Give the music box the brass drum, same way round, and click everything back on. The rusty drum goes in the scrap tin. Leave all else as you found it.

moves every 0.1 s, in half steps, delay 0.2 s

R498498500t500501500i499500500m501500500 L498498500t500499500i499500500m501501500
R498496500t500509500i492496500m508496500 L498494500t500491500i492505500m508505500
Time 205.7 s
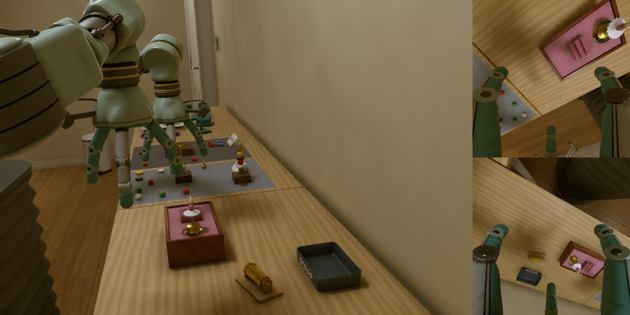C516 R455553412500600500488500599142t500418647i571541647m429541647e445510344 L459569495500600500512500401142t500582647i571459647m429459647e410517545

R498492500t500512500i490494500m510494500 L498490498t500488500i490506500m510506500
R496490497t500511500i491494500m509494500 L498484498t500489500i490506500m510505500
R496488497t500508499i491495499m509495499 L496482497t500492500i491505500m509505500
Rt500506500i491495500m509495500 L496484499t500494500i490506500m510505500
Rt500505500i491495500m509495500 Lt500495500i490506500m510506500
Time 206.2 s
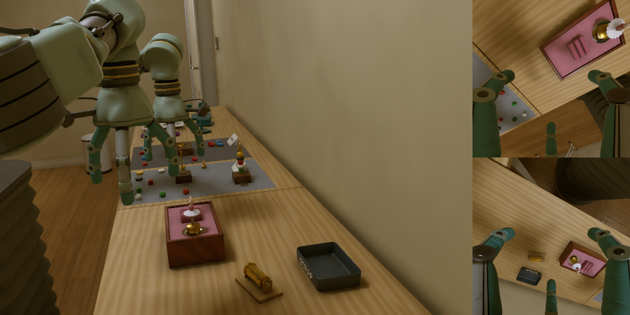C516 R455553412499600500488500599123t500431647i560535647m440535647e445509344 L459567495500600500512500401122t500569647i560465647m440465647e410516545

R498496500t500506500i490494500m510494500 L498494500t500495500i490505500m509506500
Rt500507500i490494500m510494500 Lt500493500i490506500m510506500
Rt500508500i490494500m510494500 Lt500492500i490506500m510506500
Rt500508500i490494500m510494500 Lt500492500i490506500m510506500
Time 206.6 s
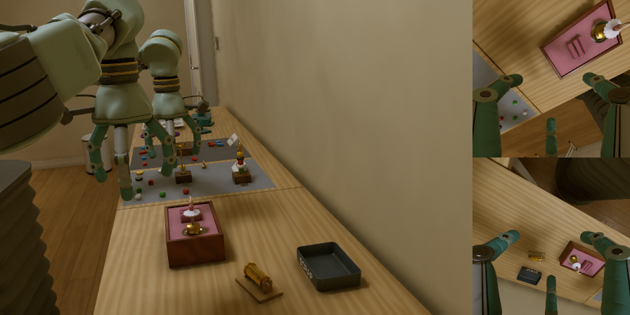C516 R455552412500600500488500599100t500438647i548528647m452528647e445509344 L459566495500600500512500401100t500562647i548472647m452472647e410515545

Rt500508500i490494500m510494500 Lt500492500i490506500m510506500
Rt500508500i490494500m510494500 Lt500491500i490506500m511506500
Rt500508500i489494500m511494500 L496496497t500491500i489506500m511506500
R496496497t500511500i490494500m510494500 L496494497t500489500i489506500m511506500
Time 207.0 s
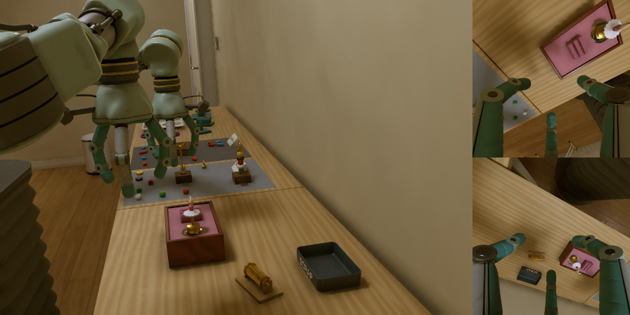C516 R455552412500600500488500599075t500448647i537521647m463521647e445509344 L459566495500600500512500401075t500552647i536479647m463479647e410515545

Rt500512500i495497500m505497500 Lt500488500i489506500m511506500
Rt500512500i496498500m504498500 Lt500487500i489507500m511506500
R496496497t500509500i499499500m501499500 Lt500487500i490506500m510506500
Rt500511497i484491494m516491494 Lt500487499i494503499m506503499
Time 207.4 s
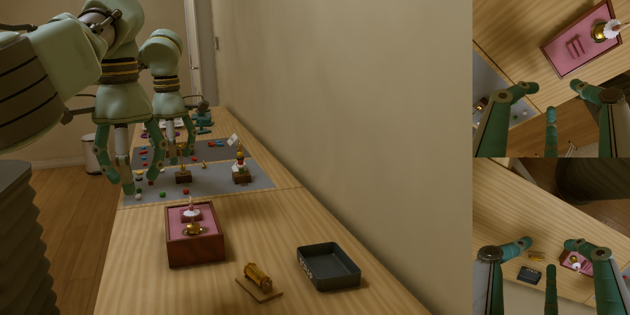C516 R455552412500600500488500599051t500462647i527516647m473516647e445509344 L459566495500600500512500401046t500538647i524486647m476486647e410515545

Rt500504500i499500500m501500500 Lt500487499i496502499m504502499
Rt500510497i489494495m511494495 Lt500495498i492505496m508505496
Rt500499501i507504502m493504502 Lt500501500i499500500m501501500
Lt500498500i498501499m502502499 B500500501
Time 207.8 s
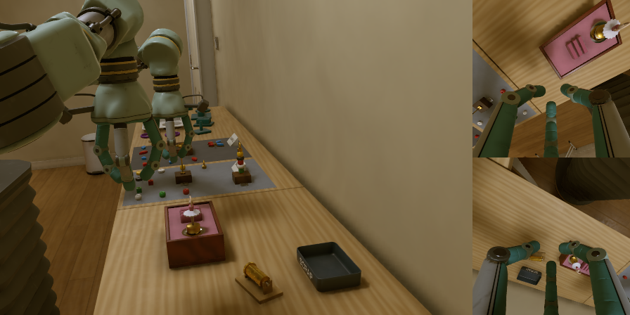C516 R455552412500600500488500599031t500472645i518511644m482511644e445508344 L459566495500600500512500401025t500524646i516490647m484490647e410515545

Lt500483494i483510490m517510490 B500500510
Lt500471484i469518474m531518474 B500500525
L496498499t500501501i502499502m498498502 B500500542
Lt500508505i510492506m490492506 B500500556
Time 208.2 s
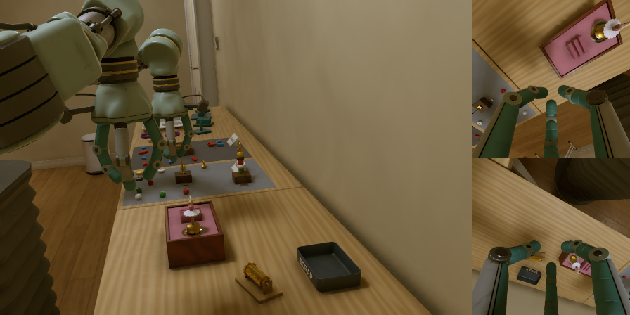C516 R455552413500600500487500599041t500471646i524514646m476514646e447508347 L458566497500600500513500401001t500513643i506497641m494497641e406515547

Lt500508505i511492506m489492506 B500500566
B500500571
Lm497498501 B500500572
Li501499500 B500500568
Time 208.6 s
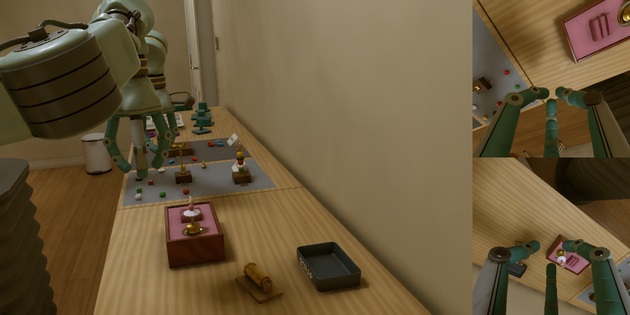C516 R455552432500600500470500595042t500471646i525515646m475515646e459508367 L444566515500600500530500405017t500518646i514492646m486492646e384515557

B500500559
B500500547
B500500532
B500500515
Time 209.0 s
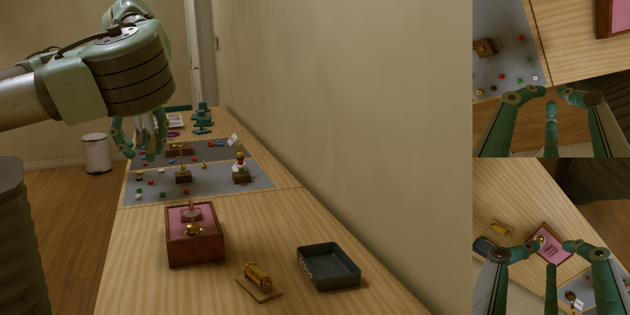C516 R452552453500600500453500588042t500471646i525515646m475515646e468508388 L426566532500600500547500412020t500518647i516491646m484491646e360515562

hold
hold
hold
hold
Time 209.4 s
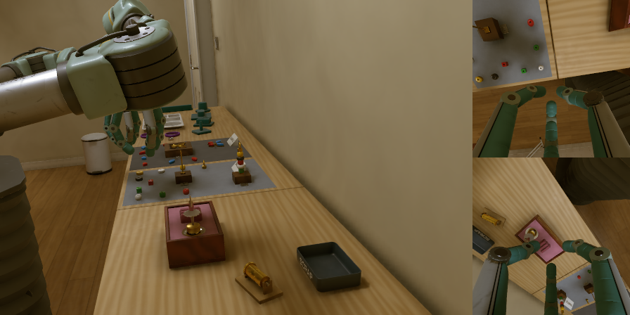C516 R451552458500600500450500586042t500471646i525515646m475515646e469508392 L421566535500600500550500414020t500518647i516491646m484491646e357515562

hold
R513510498500496500500 L510502488494504499500
R529524497500492500500 L525506474486506498500
R543538495500490500500 L539510460480510497500
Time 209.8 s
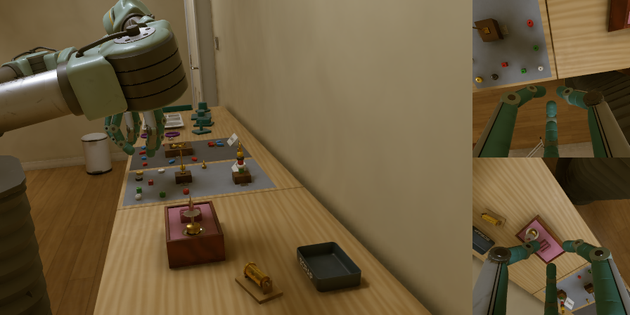C516 R451552457500600500450500586042t500471646i525515646m475515646e469508392 L421566535500600500550500414020t500518647i516491646m484491646e357515562

R552544495500488500500 L546512455477510494500
R554546495500486498500 L549512454477512494500
R554548495500486498500 L549512454477512494500
R556548495500486498500 L549512452475512492500
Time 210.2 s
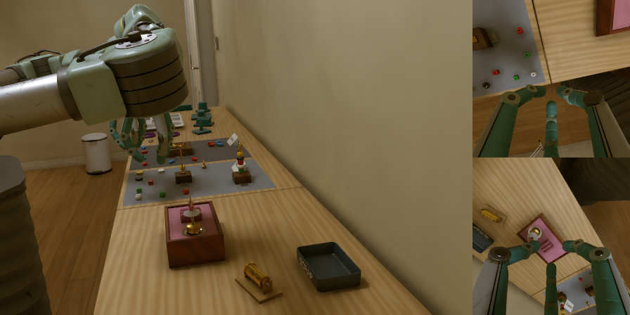C516 R458557457499600500445500583042t500471646i525515646m475515646e469512389 L427568529502599490546490412020t500518647i516491646m484491646e362519560

R554546495502486498500 L549512452475512492500
R547540496502488500500 L549514452475510492500
R537532496500490500500 L549514454475510492500
R527522497500492500500 L549514452475510492500
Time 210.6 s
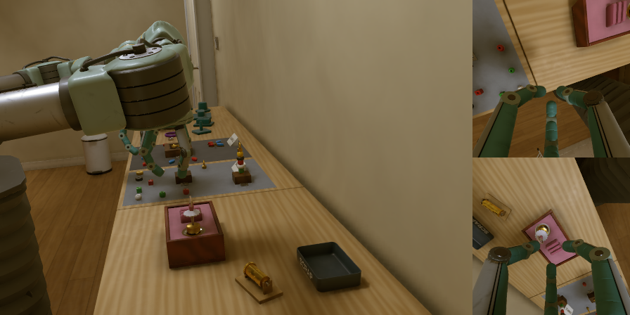C516 R466565457500600500439500579042t500471646i525515646m475515646e470516387 L436570522504597477539477411020t500518647i516491646m484491646e368524558

R516514499 L547514453475512490500
R508506499 L549514452475512490500
R502502498 L547514453477510490500
L549514452477510490500
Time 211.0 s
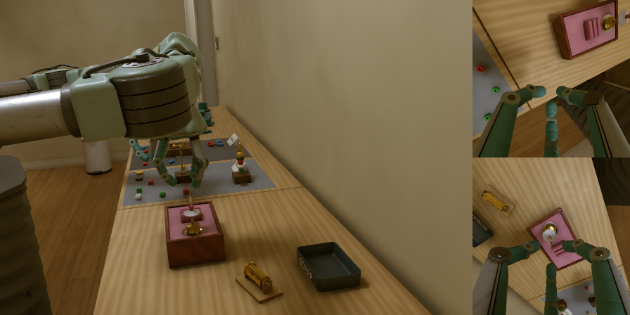C516 R471569457500600500435500576042t500471646i525515646m475515646e470517387 L444572514507593463533463413020t500518647i516491646m484491646e373530554

L549514454477510490500
L549514454476510488500
L549514454476510488500
L549514452476510488500
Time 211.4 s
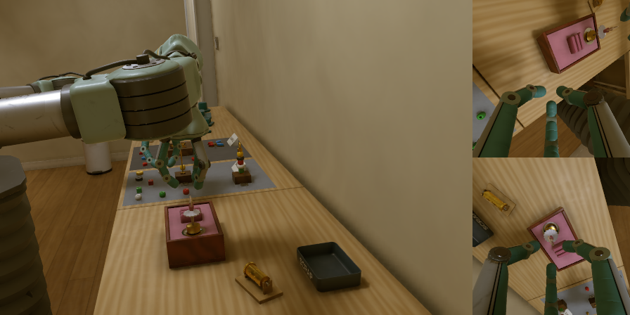C516 R471570457500600500435500576042t500471646i525515646m475515646e470518386 L451575508508588453527453416020t500518647i516491646m484491646e377534551

L547514453476508488500
L544512455478508488500
L537512462481506491500
L525506474487504494500
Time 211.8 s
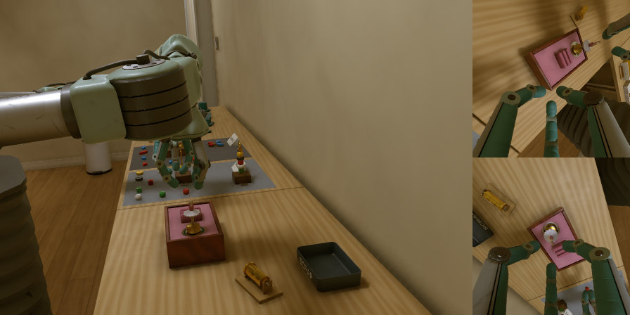C516 R472570457500600500435500576042t500471646i525515646m475515646e470518386 L460577499511579440518439423020t500518647i516491646m484491646e384540544

hold
hold
L498498498500500498500
hold
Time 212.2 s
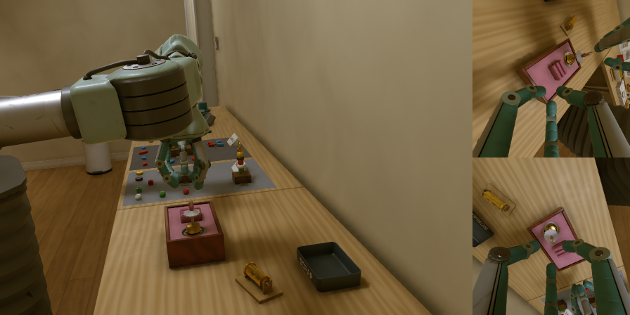C516 R472570457500600500435500576042t500471646i525515646m475515646e470518386 L464579495512574434514433427020t500518647i516491646m484491646e387542542

hold
R498514498 L499502482
R499534496 L503506462
R499554494 L509510437500502500500e524522468
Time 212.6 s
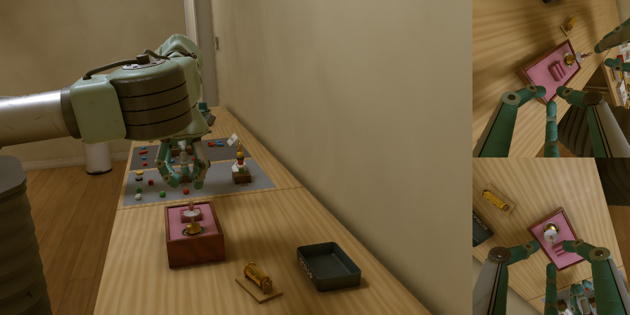C516 R471570457500600500435500576042t500471646i525515646m475515646e470518386 L464579495513574434514433427020t500518647i516491646m484491646e387543542

R499566494 L512514421
R497572495 L513518411
R496574497 L513524413
R496574499 L508532430
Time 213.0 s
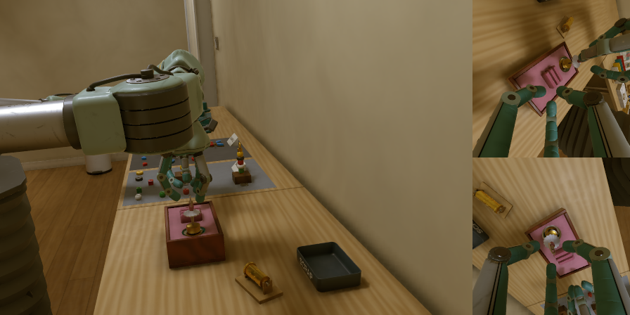C516 R472580456500600500435500576042t500471646i525515646m475515646e471524385 L466581484512575434513433427020t500518647i516491646m484491646e390546537

R498570500 L504540454
R498558502 L500542478
R498542502 L499534492
R498526502 L498530498
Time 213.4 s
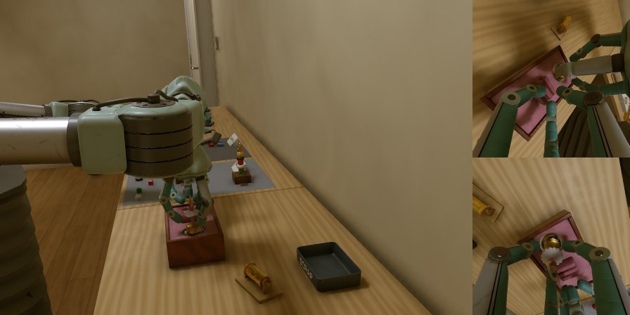C516 R472590456500600500435500576042t500471646i525515646m475515646e470530385 L468586475512575434513433427020t500518647i516491646m484491646e393549533

R496514499 L496524499
R498506500 L496522499
Li501495503m499495502
Lm498493503
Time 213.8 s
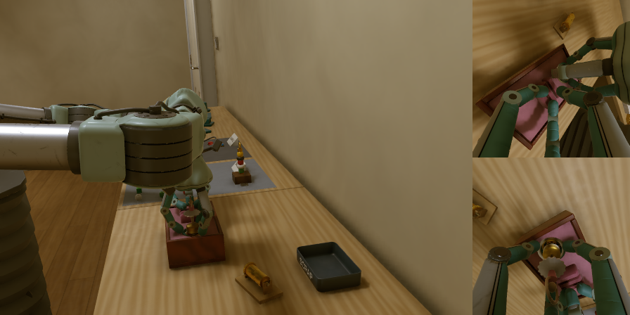C516 R471595456500600500435500576042t500471646i525515646m475514646e470534385 L468590475512574434513433427016t500518647i514496644m486497644e393552532

Li503492504m497492504
Li504491504m496491504
Ri500500501 Li505490504m496490504
Rm500500501 Li505489504m495489504
Li506487505m495488505
Rt500503500i497498500m503498500 Li506486505m494486505
Rt500504500i495497500m504497500 Li507485505m494485505
Rt500504500m505497500 Li507484505m494484505
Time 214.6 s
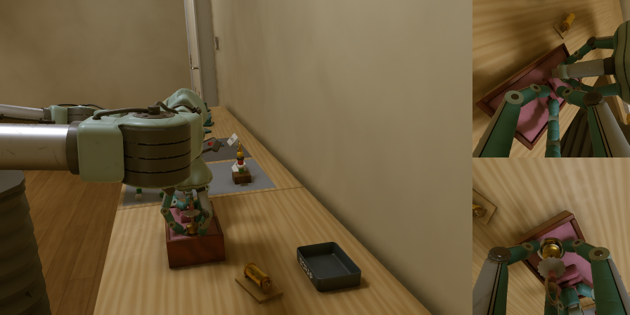C516 R471594456500600500435500576042t500471646i525514647m475514647e470534386 L468590475512574434513433427015t500518647i513497645m486497645e393552532

Rt500504500i495498500m504497500 Li507483505m494484505
Rt500504500i495498500m505498500 Li508483505m493483505
Rt500504500i495497500m505497500 Li508483505m493482505
Rt500504500m505498500 L498520500i508482505m492482505
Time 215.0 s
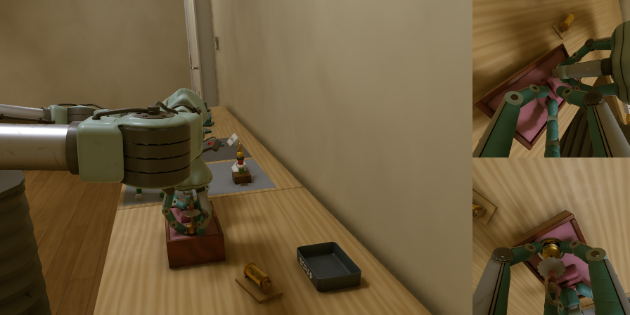C516 R471594456500600500435500576031t500476646i520512647m480511647e470534386 L468589475512574434512433427016t500518647i514495646m486495645e393552532

Rt500504500i500499500m505497500 Li509482505m492482505
Rt500505498i492495496m507496496 Lm491482504
Rt500514493i480488488m519489488 L498522502502500502500i510482504m491482504
Rt500523487i469482479m529483479 Li510482504m491481504
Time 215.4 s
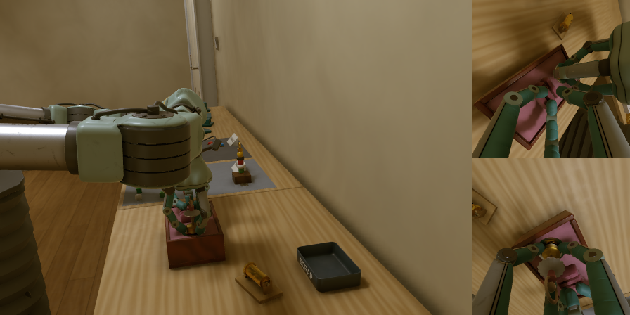C516 R471594456500600500435500576025t500479647i519511647m484510647e470534386 L468589474512574434512433427016t500518647i513493646m486493646e393552531

Rt500524486i468482477m530482477 Lm491481505
Li511482505m490481505
R500496500i471482478m529483478 Li511482505
R500492500i471481478 Li512481505m489481505
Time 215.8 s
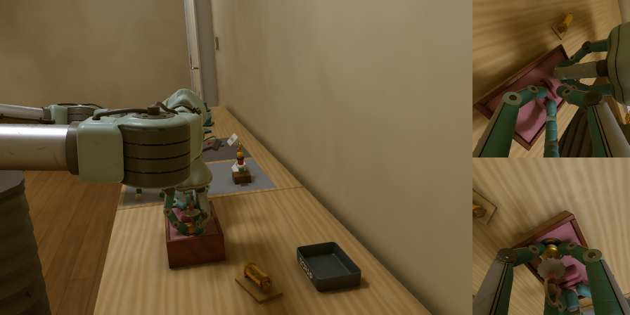C516 R471595456500600500435500576021t500481645i516511646m485509646e470534386 L468589474512574434512433427017t500518647i514492646m486492646e393552531

R500488500
R500486500 Li513481505m489480505
R500484500 Lm488480505
R500484500
